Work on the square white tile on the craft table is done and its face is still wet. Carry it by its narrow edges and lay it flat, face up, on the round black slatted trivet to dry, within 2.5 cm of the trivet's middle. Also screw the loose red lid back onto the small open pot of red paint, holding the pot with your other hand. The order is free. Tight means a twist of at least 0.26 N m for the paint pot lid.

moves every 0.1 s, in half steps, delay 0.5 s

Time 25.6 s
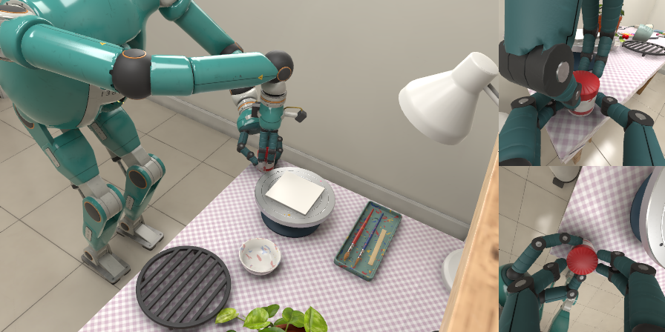C541 R524665452500600500493500400045t500468645i512532646m488529646e454604429 L524674454527534410404500471036t500526644i512472647m488472647e498666580

R504460455497464500500 L496496493
R502484453494446500500 L492490481
R504496449496440498500 L487492469
R506500442496438498500e491492487 L483498465
R508500438496438498500 L480500462
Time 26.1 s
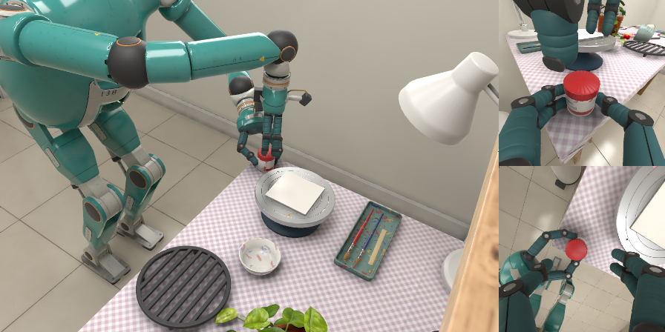C541 R525649445500600500505500400097t500442646i512557646m488556647e453596428 L524674454528534410405500470036t500526644i512473647m488473647e498666580

R507498441496440498500 L482502463
R504502446497446497500 L487506472
R504502452497452497500 L490508479
R503500463497462497500
R503500476499472498500 L499502498
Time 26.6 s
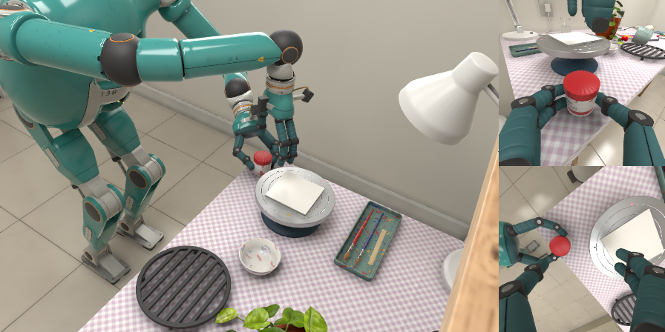C541 R526648431502600497554496416099t500441646i512558646m488557646e451595425 L520672446528534410405500470036t500526644i512473647m488473647e496669571

R501500486
R500502497500496500500
hold
R500500500
Rt500499500m500501500
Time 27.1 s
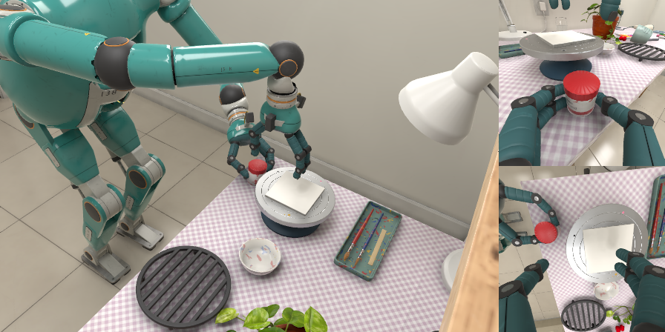C541 R527648420506600496583493445099t500441646i512558646m488557646e450596422 L518674441528534410405500470036t500526644i512473647m488473647e495671567

Rt500492499i500508499m500508499 Lt500475491m500525491
Rt500478494i500523495m500523495
Rt500466487i500534489m500534489
Rt500468484i500532486m500533486
Rt500477486i500524486m500524486
Rt500488491
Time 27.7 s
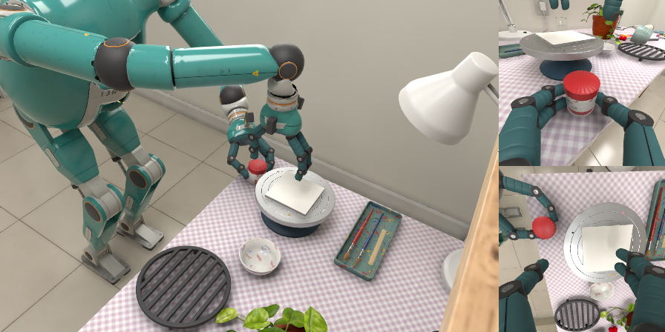C541 R527648419506600497584493446108t500437645i512562646m488562646e450596422 L518674442528534410405500470036t500526645i512473647m488473647e495671567

Rt500495495
hold
R500504500 Lt500480493i500519494m500518494
R506518495 Lt500493498i500507498m500506498
R511534488 L498500501t500501500i500499500m500499500
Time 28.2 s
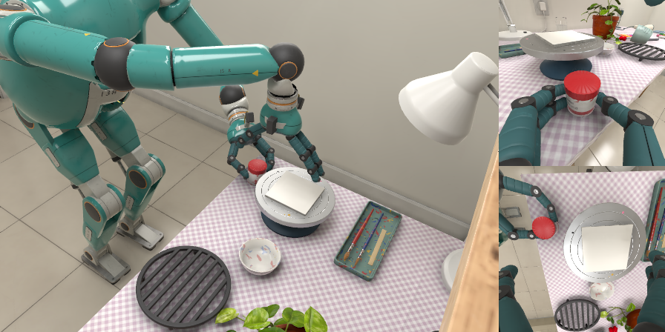C541 R527648419506600497584493446126t500399627i512601630m488601630e450596422 L518674442528534410405500470036t500527645i512473646m488473646e495671567

R514546485 Lt500502500i500498500m500498500
R514550485 L498498504t500503500i500497500m500497500
R511550491 L496492517t500503500i500496500m500496500
R506546495 L493486529t500512500i500489500m500489500
R502536499 L488478542t500516500i500485500m500485500
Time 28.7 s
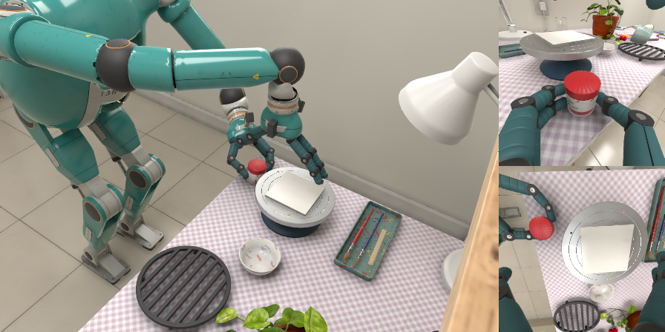C541 R529653418506600497584493446126t500398626i512602629m488602629e451598423 L517674442528534410405500470040t500529645i512472647m488472646e495671567

R500524500 L483470551
R500512500 L481462555
L483458554
L486454551
L486456546
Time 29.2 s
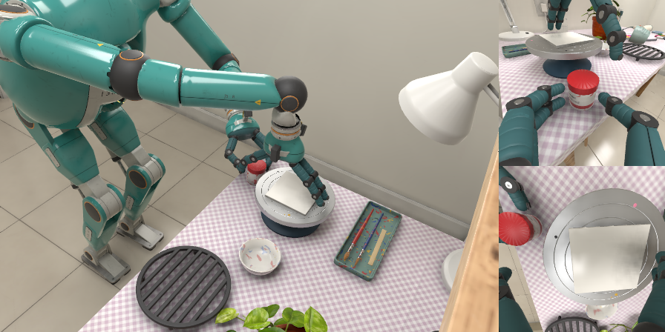C541 R530665416506600497584493446126t500398626i512602629m488602629e453605427 L516671448528534410405500470060t500539645i512462647m488462647e494671573

L487464537
Ri500501499 L491474526
L496486514
hold
hold
